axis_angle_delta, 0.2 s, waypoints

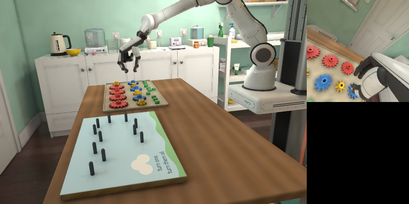R 718 -280 108, -2 1 -100, 98 -22 -2, 30, tips 22 41 176, 33 92 178, 9 92 178, -14 57 94, -30 55 85. Base. Camera 813 1089 348, -15 -94 -31, -98 18 -5

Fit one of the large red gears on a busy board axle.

position: 3.7 0.9 -0.1; rotation: -0.21 -0.46 0.86 2.2; gripper: 3.0; thumb: 0.0 0.0 0.0; index: 0.0 0.0 0.0; middle: 0.0 0.0 0.0; ring: 0.0 0.0 0.0; little: 0.0 0.0 0.0
base: 0.1 0.0 -0.1
